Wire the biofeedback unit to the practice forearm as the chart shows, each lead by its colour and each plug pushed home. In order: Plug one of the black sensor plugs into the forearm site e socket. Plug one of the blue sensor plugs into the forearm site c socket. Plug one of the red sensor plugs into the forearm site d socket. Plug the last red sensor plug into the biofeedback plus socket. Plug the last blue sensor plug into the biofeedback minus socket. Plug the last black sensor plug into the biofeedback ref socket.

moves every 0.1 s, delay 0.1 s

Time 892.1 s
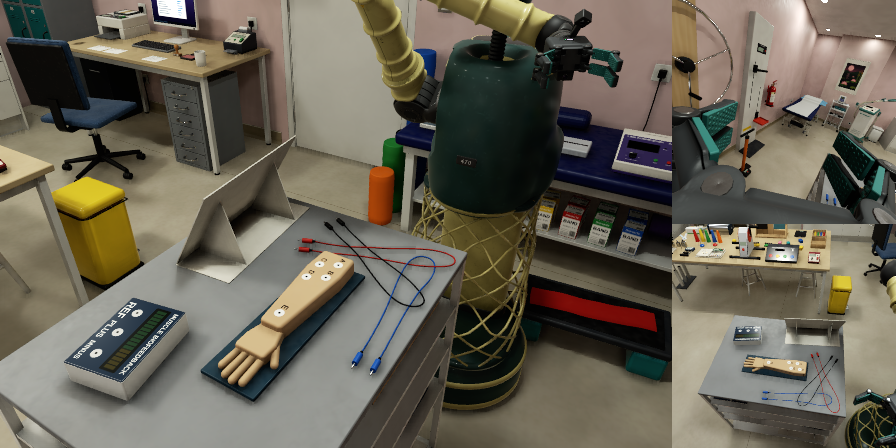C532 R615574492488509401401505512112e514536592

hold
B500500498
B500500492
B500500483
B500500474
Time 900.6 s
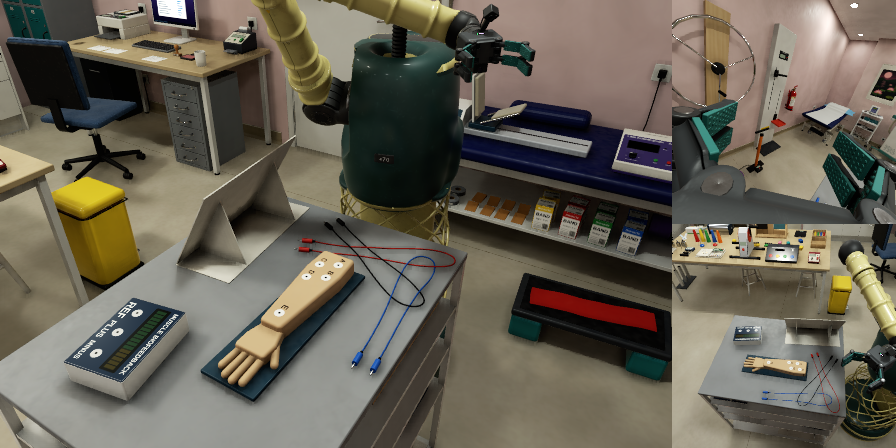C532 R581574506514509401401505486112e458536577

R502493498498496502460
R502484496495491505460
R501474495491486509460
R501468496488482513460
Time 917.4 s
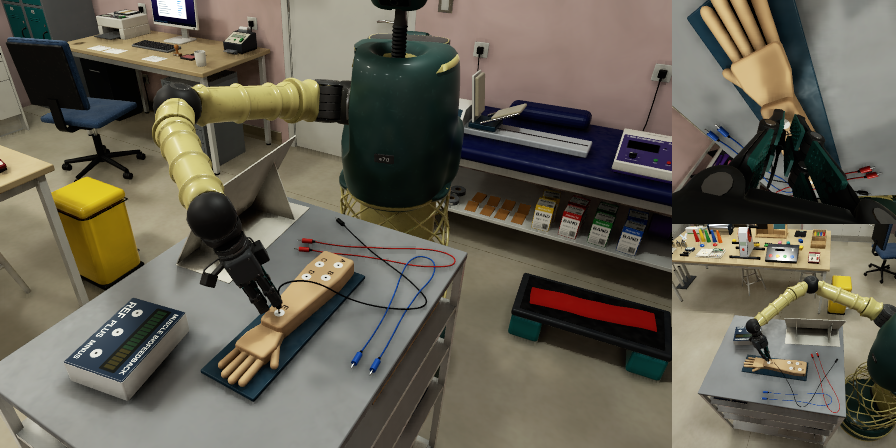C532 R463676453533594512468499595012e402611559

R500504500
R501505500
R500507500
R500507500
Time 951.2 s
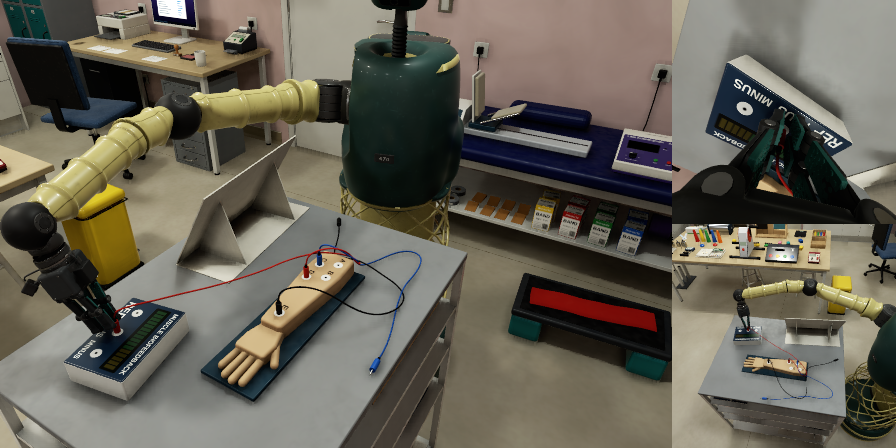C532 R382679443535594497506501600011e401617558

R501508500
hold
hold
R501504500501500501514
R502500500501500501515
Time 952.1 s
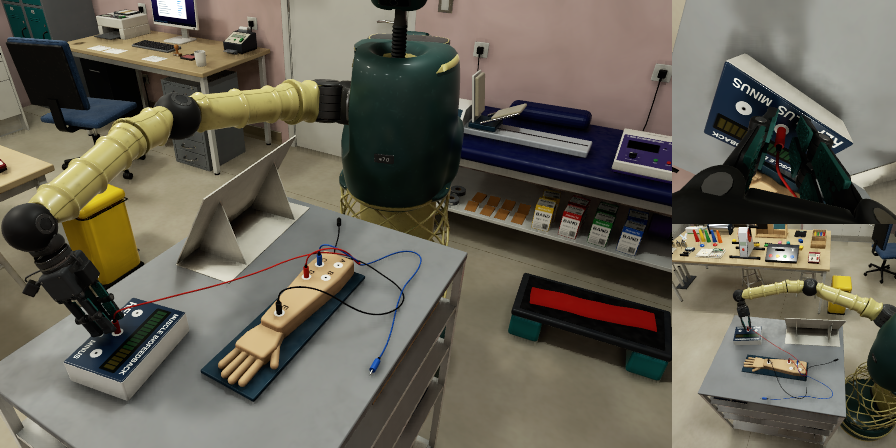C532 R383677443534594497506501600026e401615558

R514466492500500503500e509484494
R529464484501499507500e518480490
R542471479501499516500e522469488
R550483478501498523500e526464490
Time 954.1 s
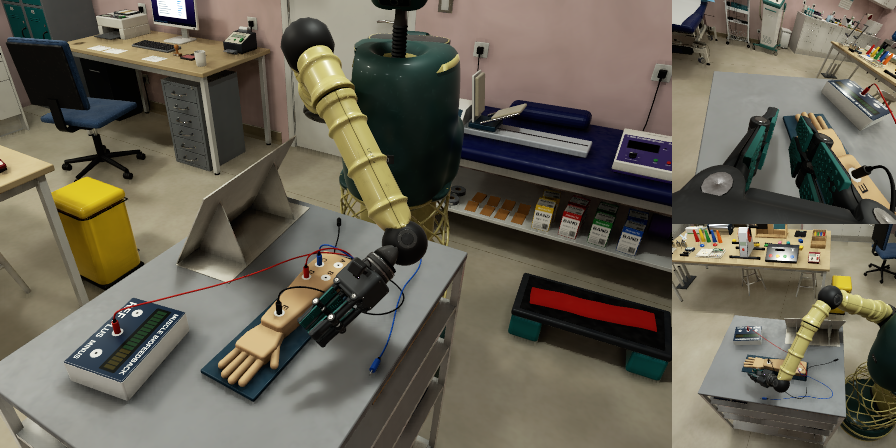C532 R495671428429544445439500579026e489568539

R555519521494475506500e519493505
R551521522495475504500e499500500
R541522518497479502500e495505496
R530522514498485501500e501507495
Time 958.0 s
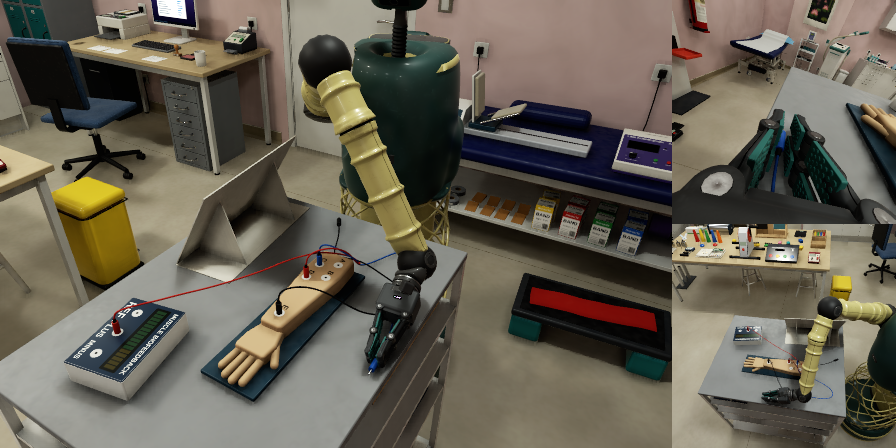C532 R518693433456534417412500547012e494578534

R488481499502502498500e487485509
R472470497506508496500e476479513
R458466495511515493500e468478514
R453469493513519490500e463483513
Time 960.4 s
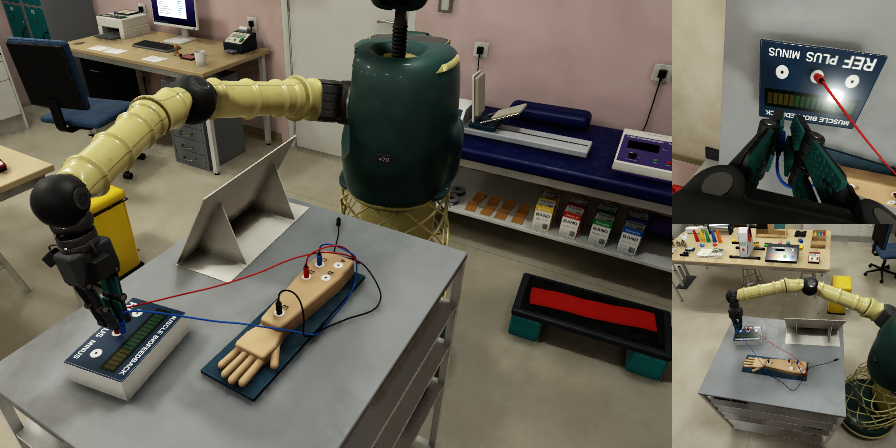C532 R391663428520597485558501582012e411605553

R467513504494511492500
R480514502496506496500e485514509
R490512502e491510505
R496506501
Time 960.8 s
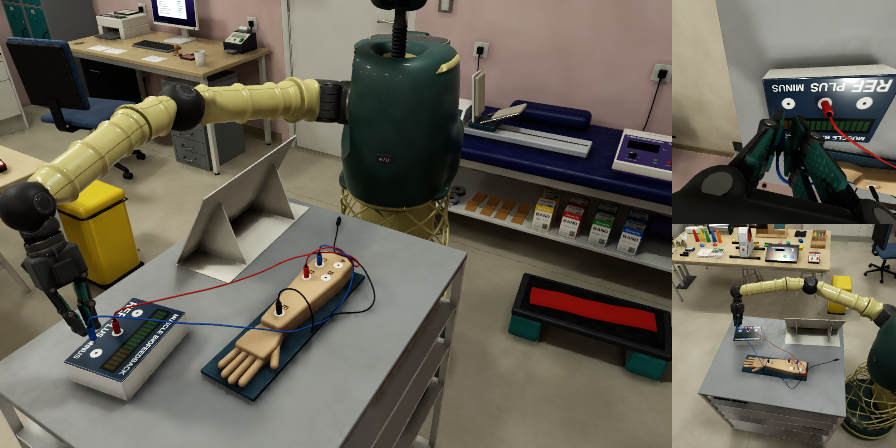C532 R381668429525594477566501575012e404611557

R499502500
R501500500
hold
R500500501500501500500
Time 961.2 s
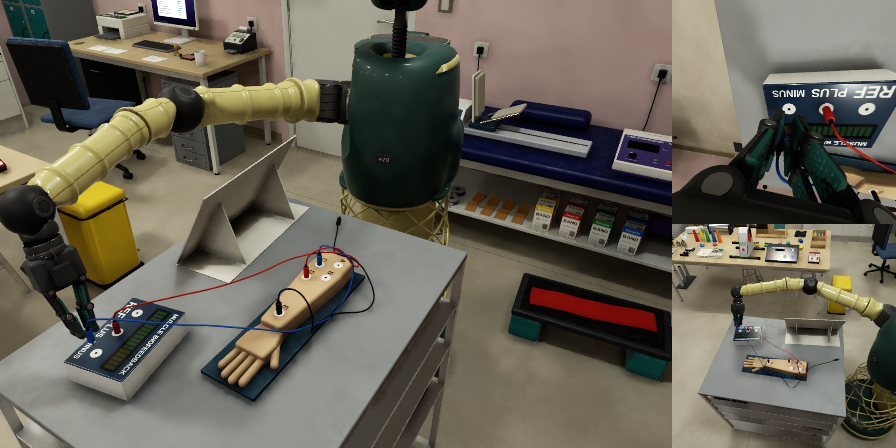C532 R380669429525594477566501575012e404611557

hold
R501499500
hold
hold
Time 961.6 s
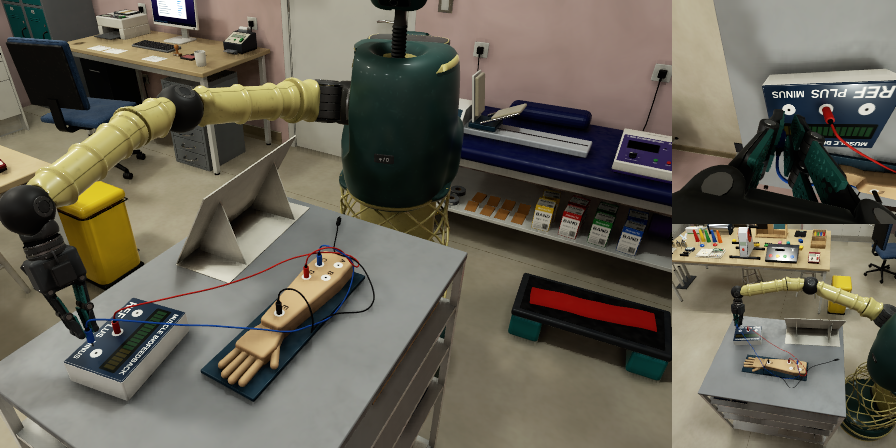C532 R380669429525594476567501574012e404611557

R502499500
hold
hold
R501499500
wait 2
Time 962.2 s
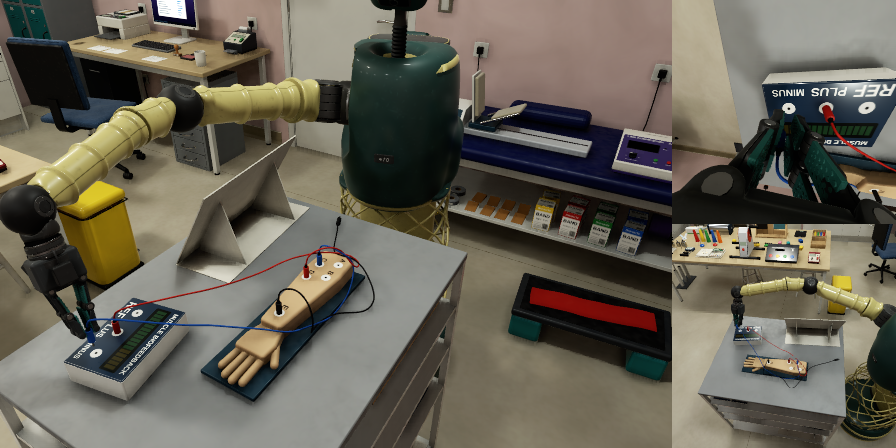C532 R381669429525594476567501574012e404611557

R500500501
R499502502
R499503504
R499503504
R499503503
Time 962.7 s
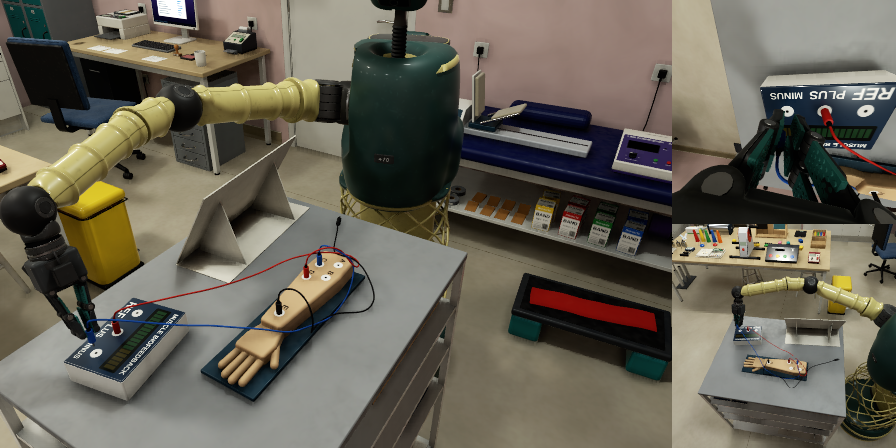C532 R380671430525594476567501574012e402611558

R499503503
R499504503
R498504504
R499504503
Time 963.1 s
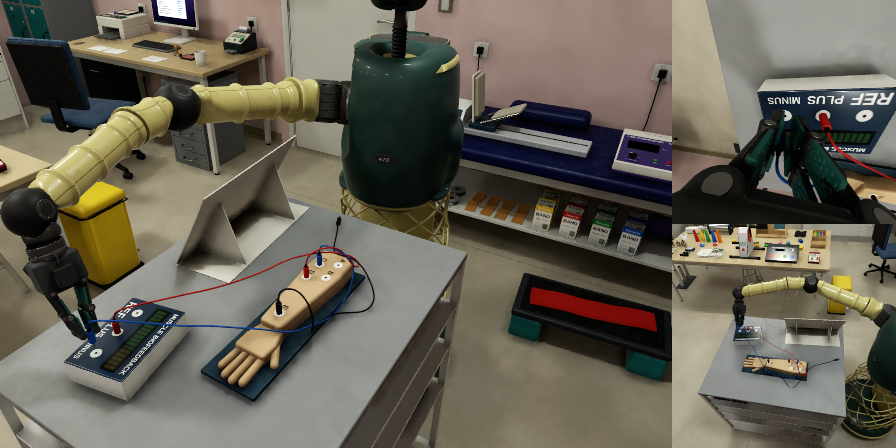C532 R379672432525594476567501574012e401611560

R499504502
R500505501
R501505500
R501504500
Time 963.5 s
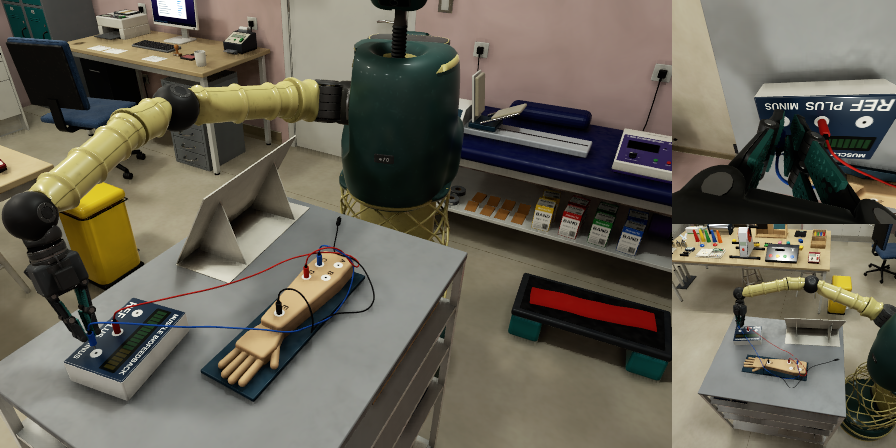C532 R379675432525594476567501574012e400612560

R501504500
R501505500
R501505500
R501504500
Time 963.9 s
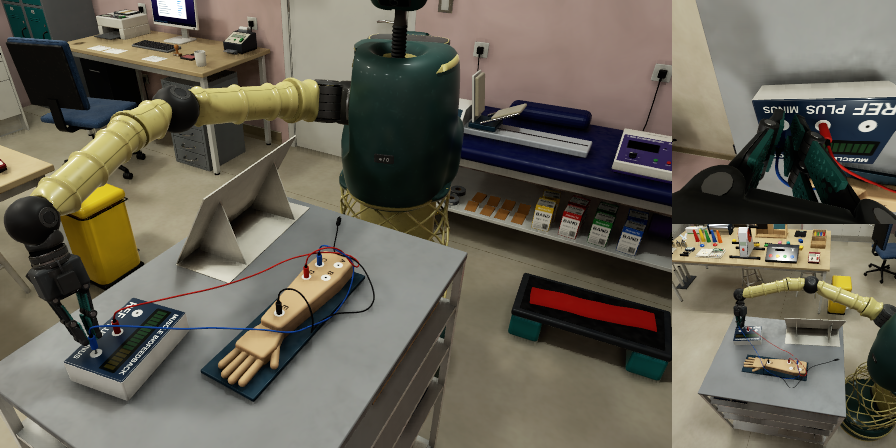C532 R379677432525594476567501574012e400613560

R501504501
R501505500
R501506500
R501507500
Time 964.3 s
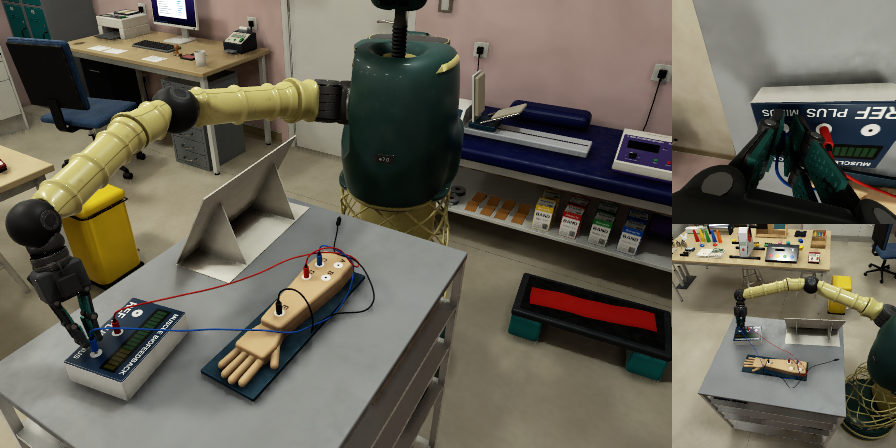C532 R379679432525594476567501574012e400614560

R501507500
R501508500
R501510500
hold
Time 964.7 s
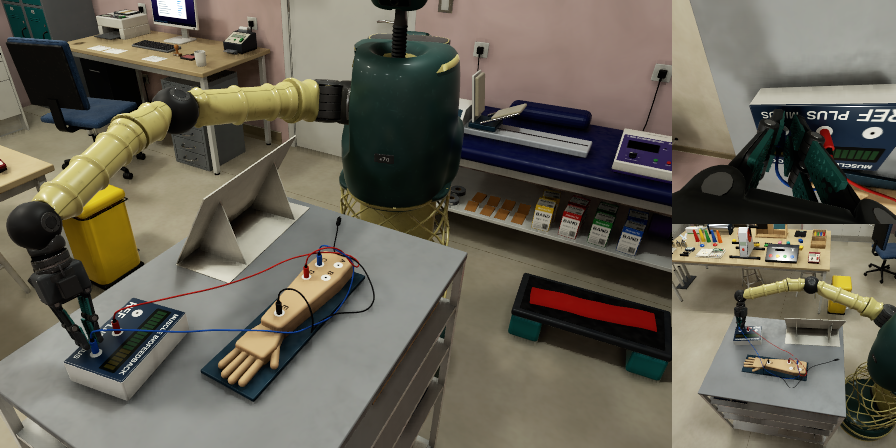C532 R379680432525594475567501574012e399614561

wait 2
R502506500
R502507500
hold
R501508500
R501509500
hold
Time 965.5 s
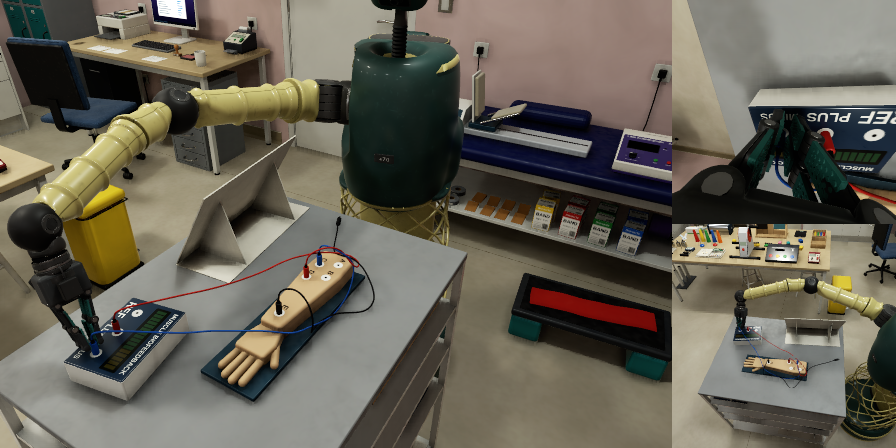C532 R378680432525593475567502574012e399614561

hold
R502504500502499501515
R502501500
R502499500
R502497501500500500514
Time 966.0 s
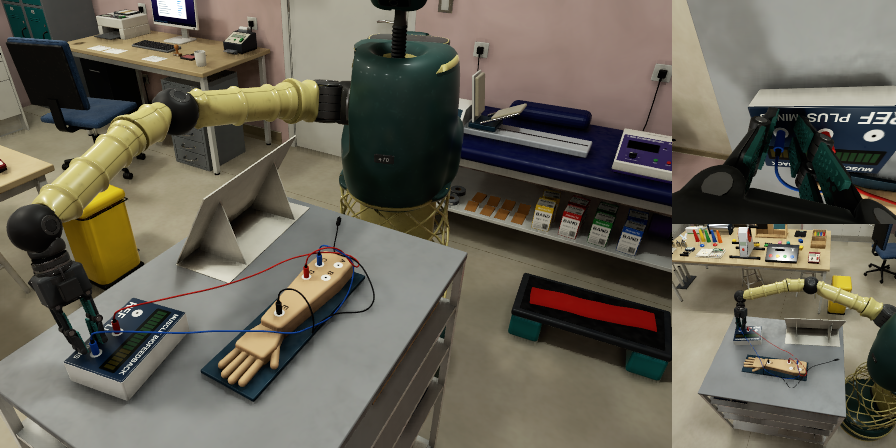C532 R379681432525594477567501575026e400614560

R501486500
R502473501
R512458504501500501500e500478508
R525450510502501502500e497468515
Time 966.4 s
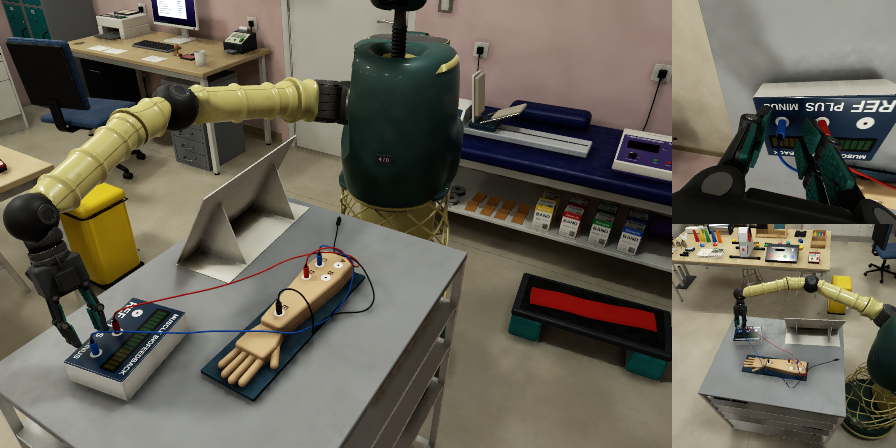C532 R381670433525594477567501574041e400609562

R539455517504502505500
R550467523508503508500
R556477527510504510500
R558483529512504511500e514458510
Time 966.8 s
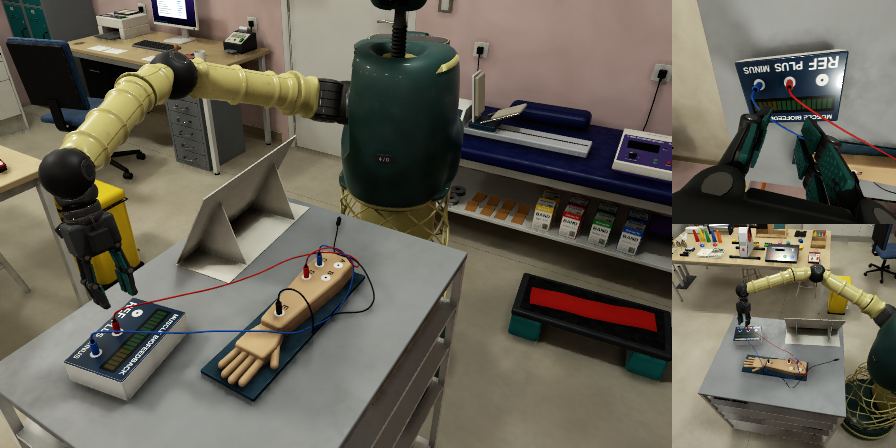C532 R400655442513598485570502571041e401589570

R558488532513505511500
R557491534513505511500
R557494535513505510500
R556495537514505510500e528470497
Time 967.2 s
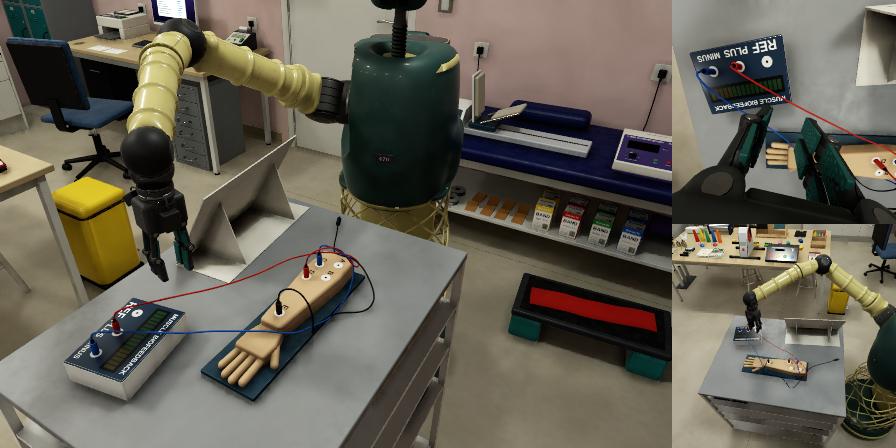C532 R425651456496600502575502566041e410572573

R554498539515505510500e529474495
R553500541515505510500e531476493
R552502542515505510500e532478492
R552503544515505510500e533480490
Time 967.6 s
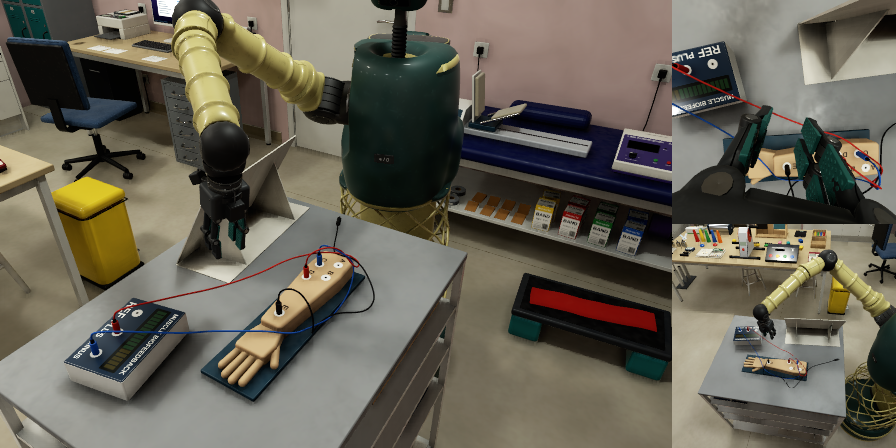C532 R447650474482596522580501560041e422561571

R550505545516506510500e534483489
R548508547516506510500e534486488
R547510548516506509500e532489488
R545511549516506509500e531492487
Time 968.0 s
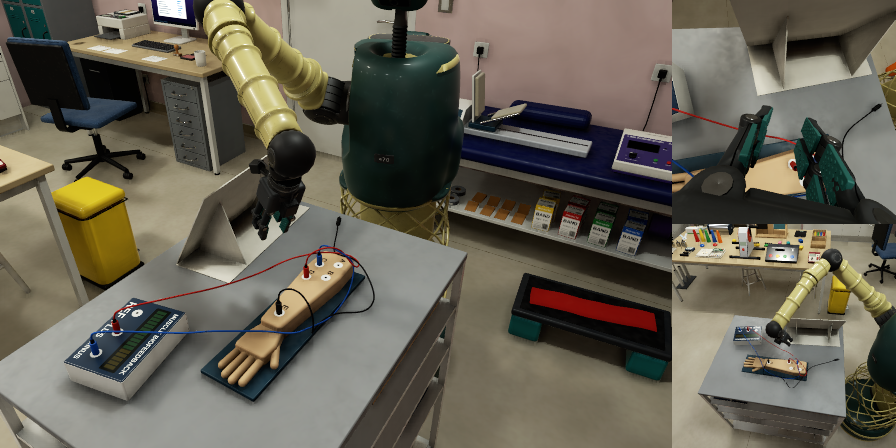C532 R468653494471585544584501554041e437554567

R543513551517506508500e531495486
R541515552517506508500e530498485
R538517553517506508500e528502484
R536520553517506508500e526505482
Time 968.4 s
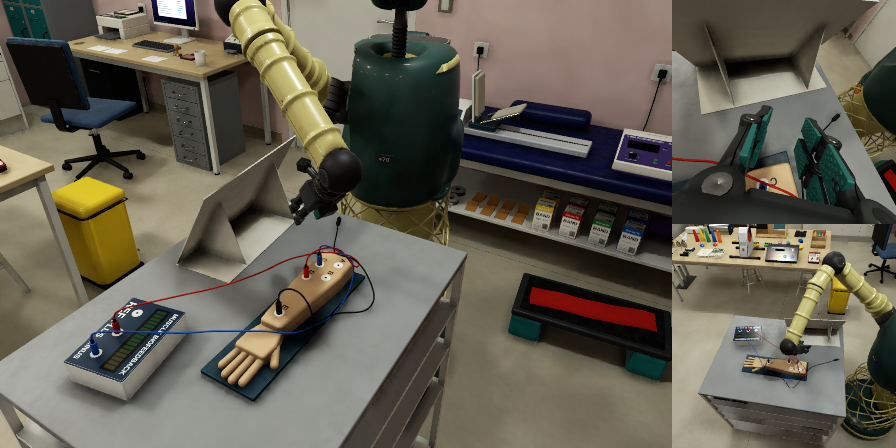C532 R485659517465568564588501547041e450552562

R533523554517506507500e524509480
R530527554517506507500e522514478
R526532553517506507500e520520475
R522535550516506506500
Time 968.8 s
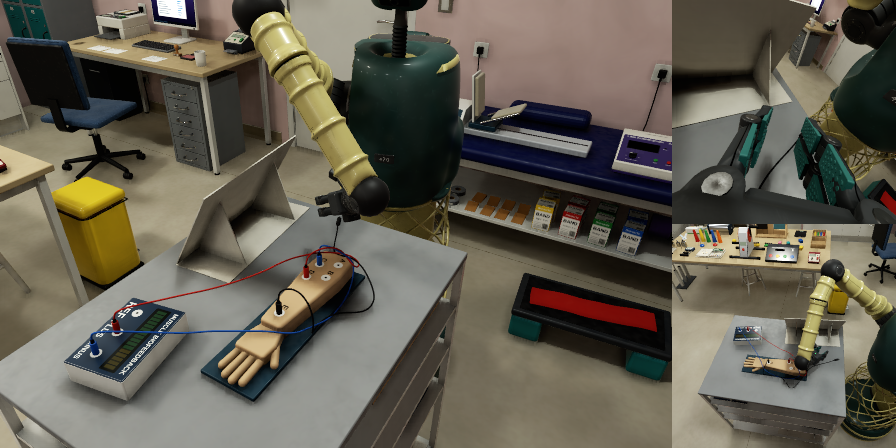C532 R498670540464546581591501540041e460557553

R515534539512505504500
R509531528507503502500
R505525517503502500500
R502517508
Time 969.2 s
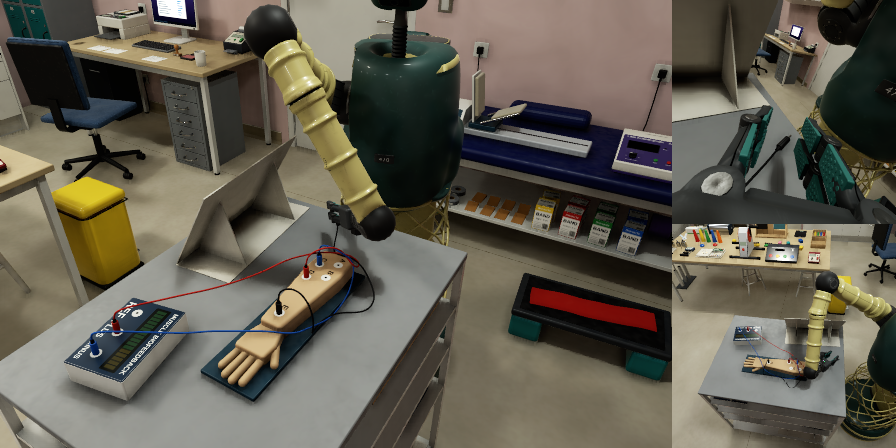C532 R503683553466534587593501536041e465566544

R501509503
R501504501
hold
R500500500
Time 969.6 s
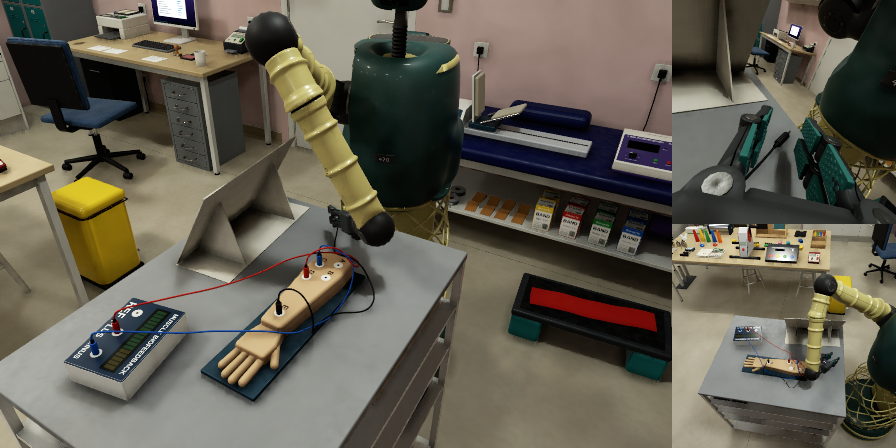C532 R503686554466535587593500536041e465567543

Re496501500
hold
hold
hold
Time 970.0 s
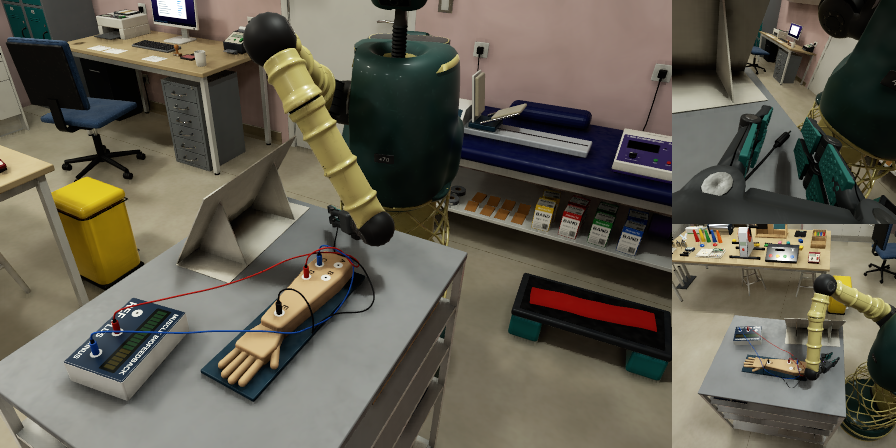C532 R503686554466535587593500536041e464568543

hold
R500501500
R499501500
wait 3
R499504505500500500495
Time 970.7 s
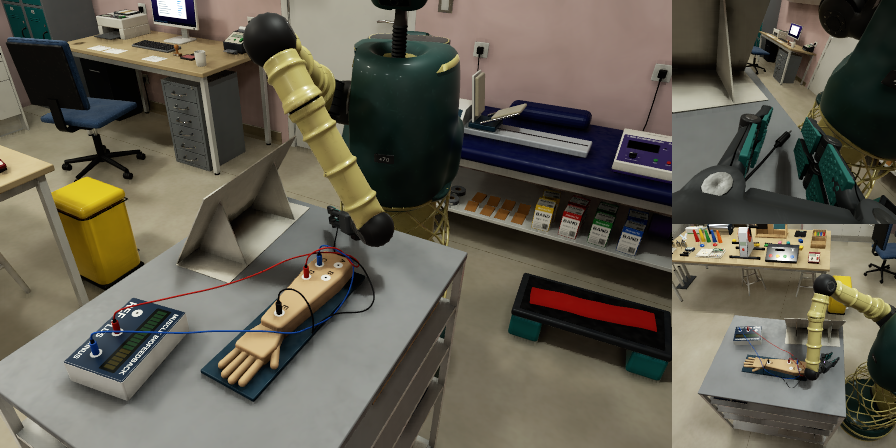C532 R502686554466535587593500536041e464568543

R498508509
R498510510
R498509510
R498509509
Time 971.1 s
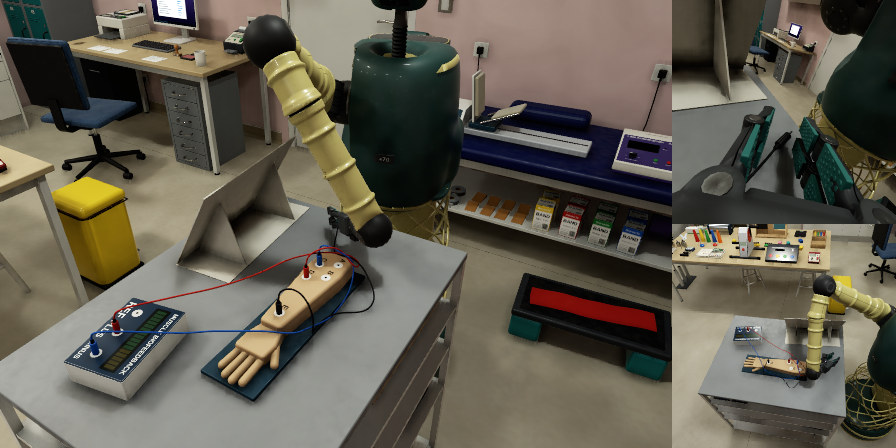C532 R502690557466535587593500536036e464570542

R498508508
R499507506
R500505504
R500503503
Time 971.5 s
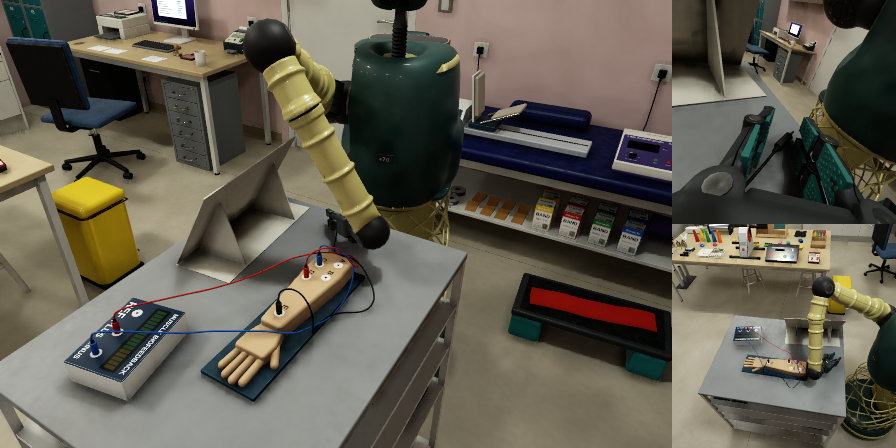C532 R501693560466535588593500536036e464571541

R500502502
R500502501500500500483
hold
hold
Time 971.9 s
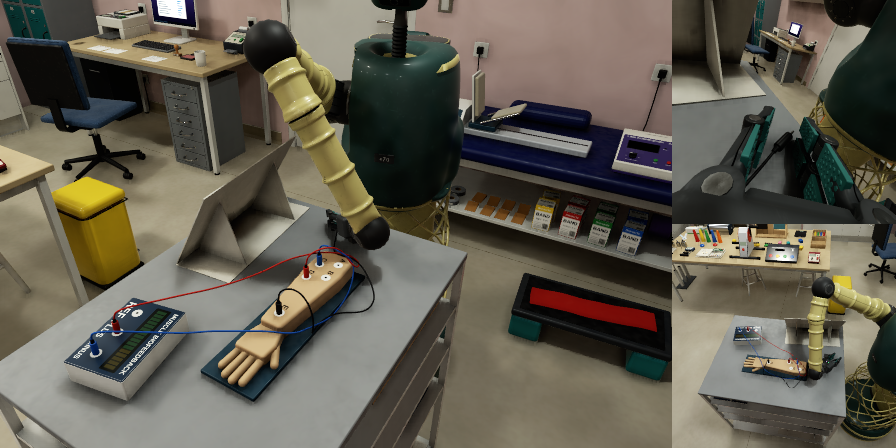C532 R501693561466534588593500536028e464571541

hold
R500502501500500500490
R500502501500500500490
R500502501500500500493
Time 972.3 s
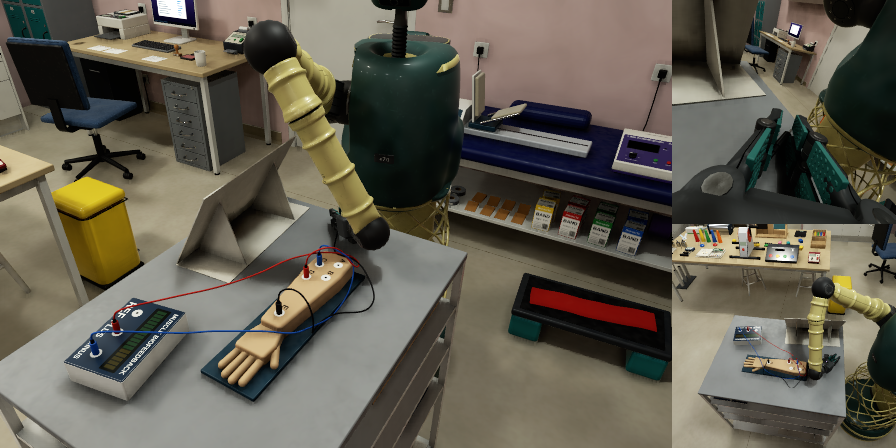C532 R501693561466534588593500536013e464571541

R500502501500500500494
R499502501499500500494
hold
hold
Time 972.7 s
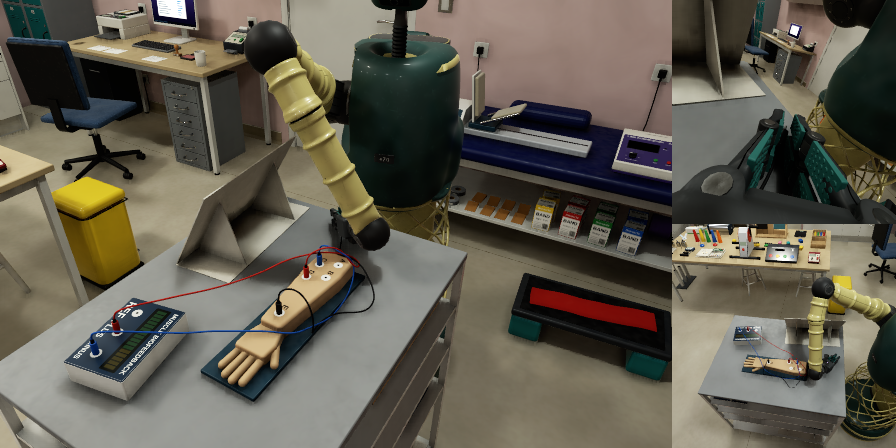C532 R501693561466534588593500536012e464571541

R499502500500500500500
hold
hold
R499490500e495493506
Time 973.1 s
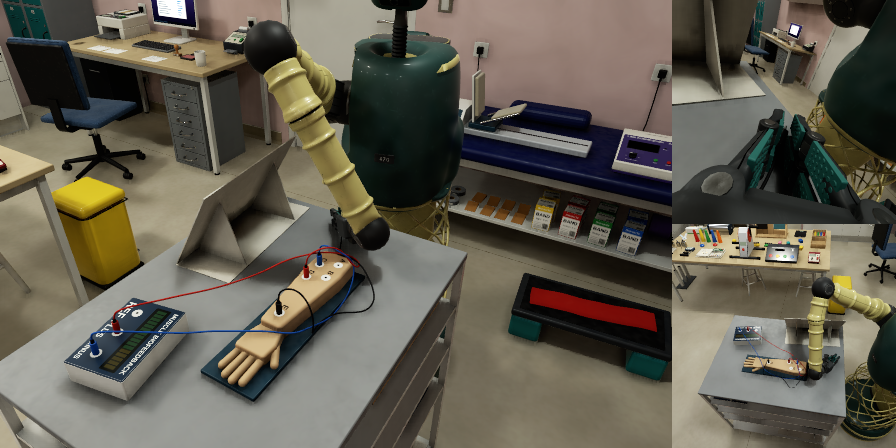C532 R501693561466534588593500536012e464571541

R498475498499500500500e492481515
R497457492496499498500e490466527
R496445486494498497500e488457536
R493442479491497497500e485456542
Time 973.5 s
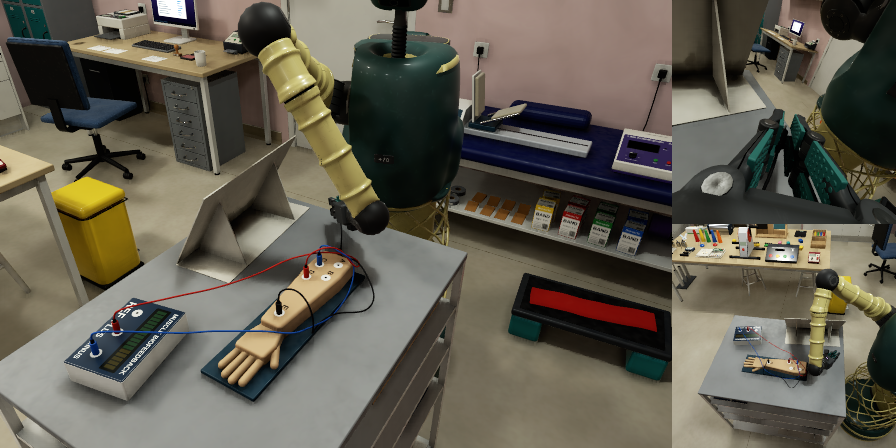C532 R500677557466540585593500537012e460558552

R489444474489496496500e483461543
R485448468488495494500e480468542
R481451463487495494500e478475538
R478456460487495494500e477482534
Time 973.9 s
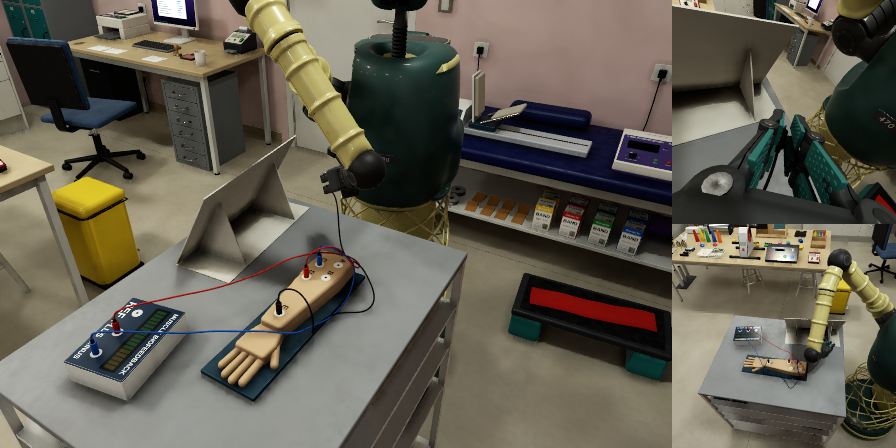C532 R493654544465558574590500543012e451544570

R475460457486495494500e477488529
R472464455486495493500e476494525
R469466454486495493500e475498521
R466471454486495493500e474502517
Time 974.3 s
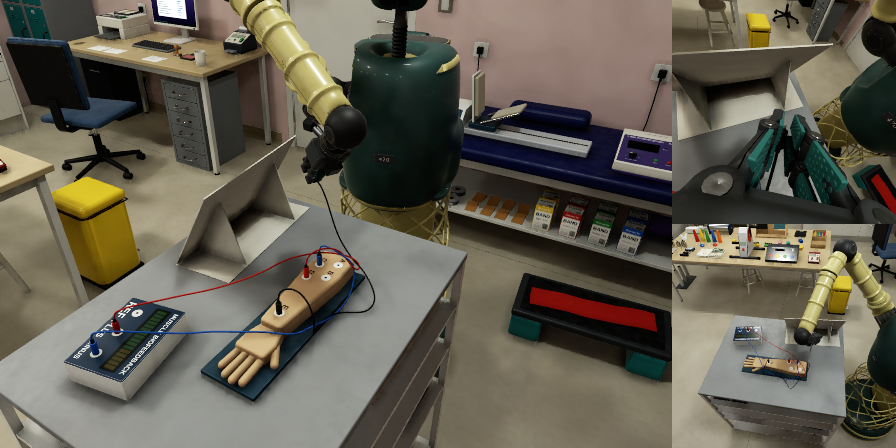C532 R481637525468575558587499549012e440540581

R464475453486495493500e474505513
R461479453486494492500e474509511
R459482453487494492500e473512509
R456486454487495492500e472515507
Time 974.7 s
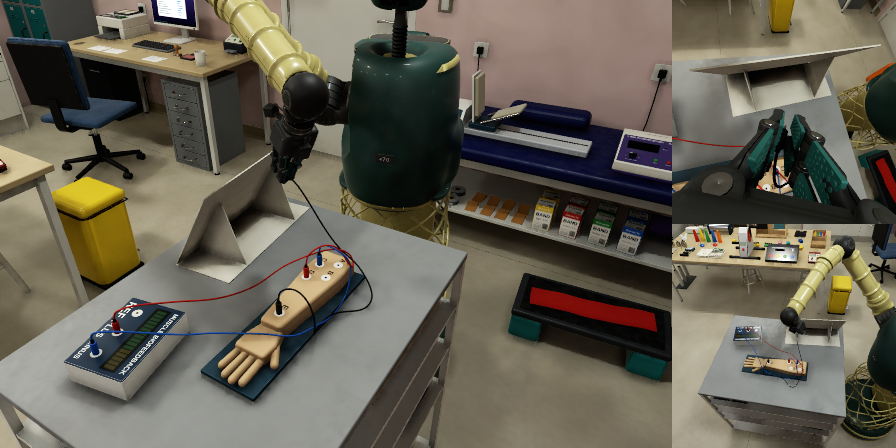C532 R465628505475588539583499556012e428544586

R454490454486495492500e471517505
R453494456486495491500e471519505
R451498458487495491500e471522503
R449502459487495491500e471525502
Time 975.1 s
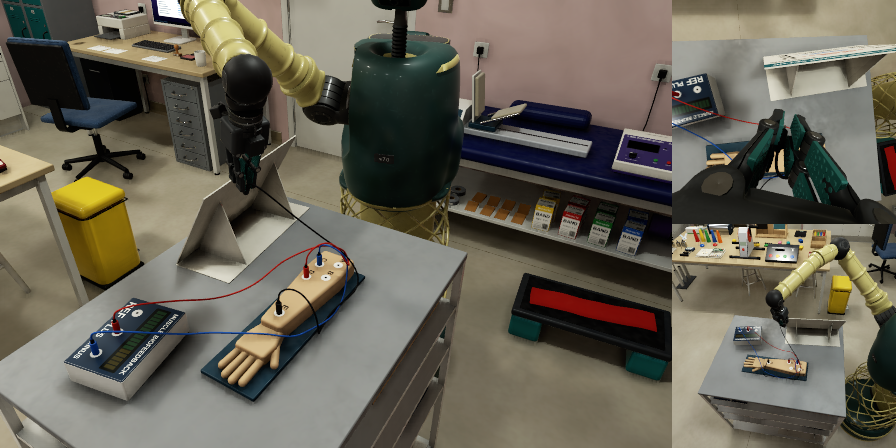C532 R445624486486597521579499561012e416552588

R448507460487495491500e471527501
R447512463487496491500e471529501
R447517466488496491500e471532501
R448522469488495490500e471535501
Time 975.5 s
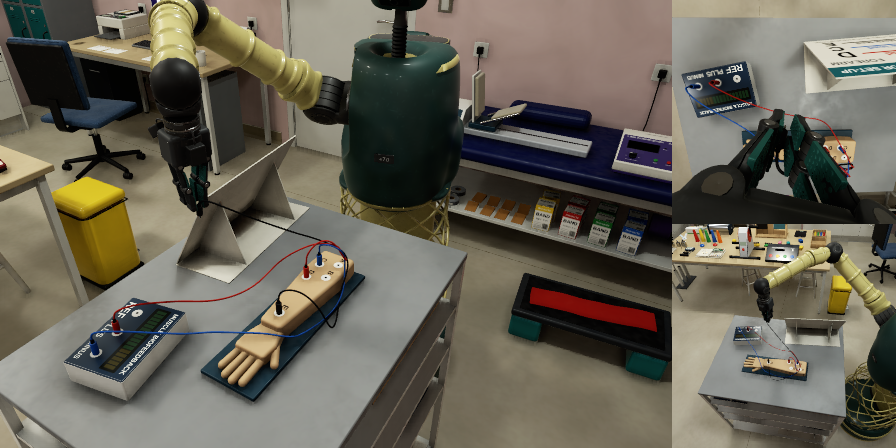C532 R423629470499600503575499567012e404565588

R449528472488495490500e471537501
R452536476488496490500e471539502
R455542480489496490500e473541502
R461549485489496491500e473543504
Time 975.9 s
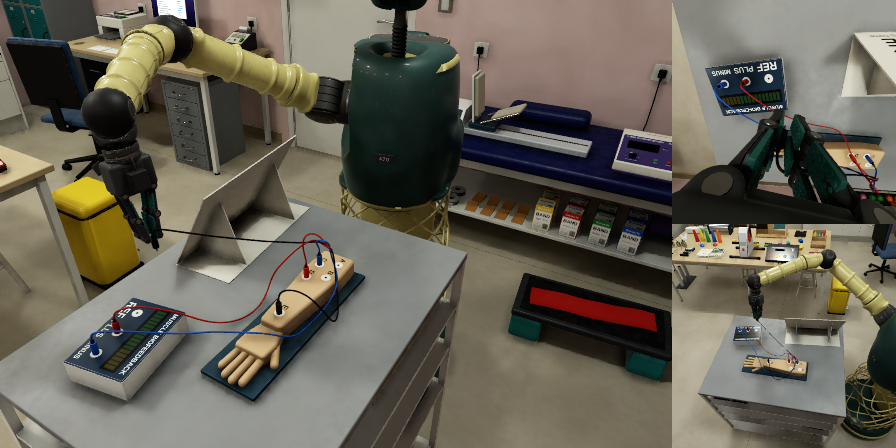C532 R402643460515598488569498572012e393581587

R468553489490497491500e475543506
R478549494493498493500e481535505
R487540497495498496500e487526503
R495529499
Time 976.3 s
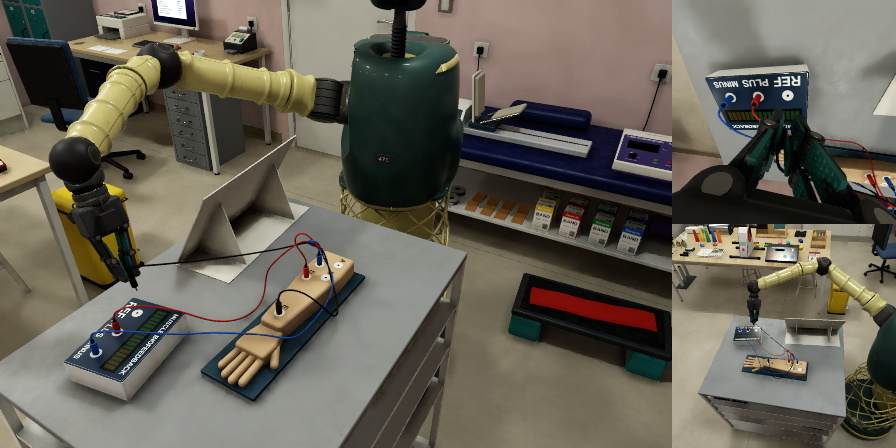C532 R392663457526594478566499575012e385596589

R499518501
R500509500
R500504500
hold
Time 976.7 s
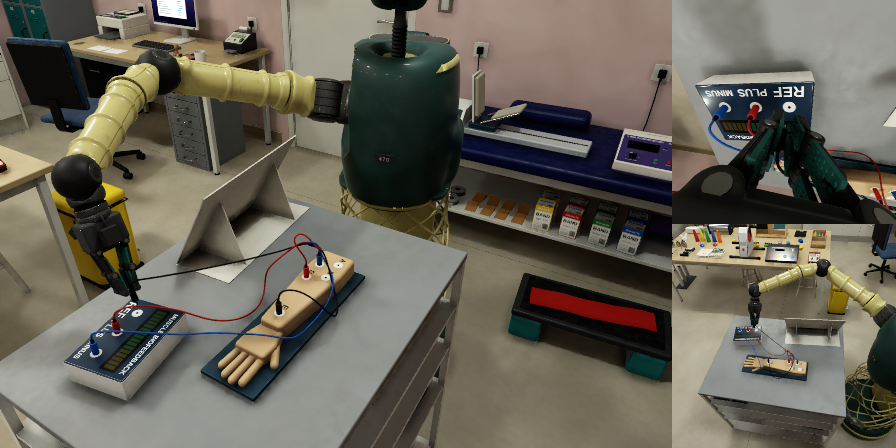C532 R391668457526594477566500575012e384598589

hold
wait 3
R500501502499500500500
R499503503499500501500
R498503504498500501500
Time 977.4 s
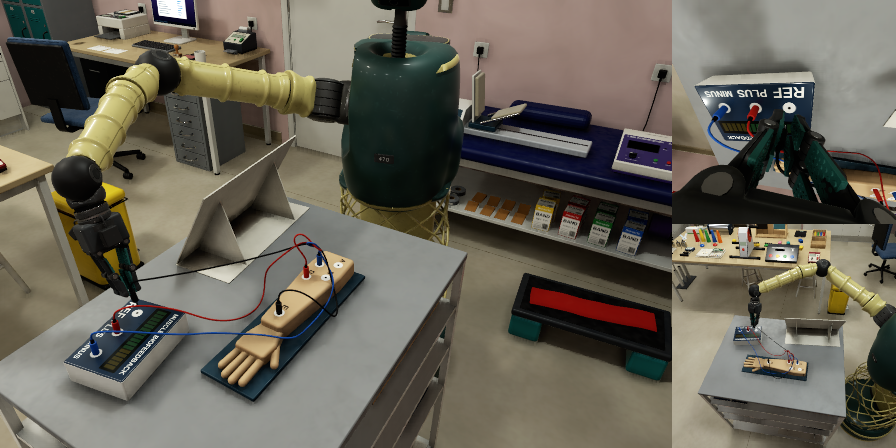C532 R391669457526594477566500575012e383598590

R498503503498500501500
R499503504498500501500
R499503504499500502500
R499503503499500502500
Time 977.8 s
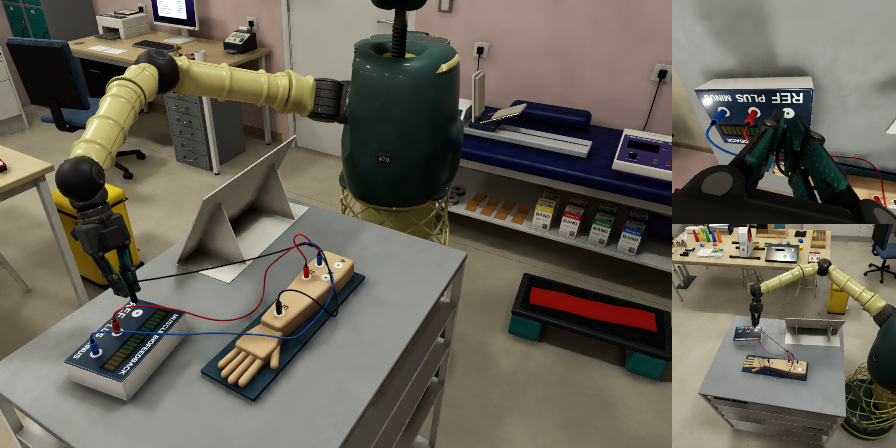C532 R390671459524594474566504575012e382598593

R500504503498500502500
R500505503
R499504503498501502500
R499505502
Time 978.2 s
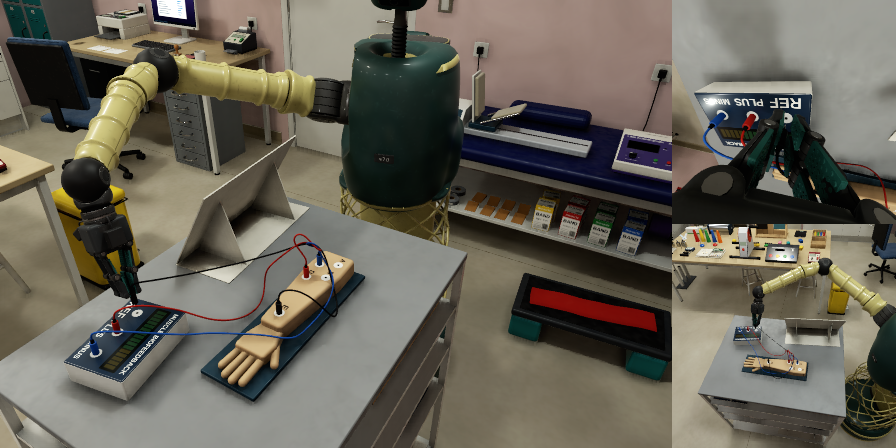C532 R389673460521594472566507575012e380598595

R500504500
R501504500
R501505500
R501505500
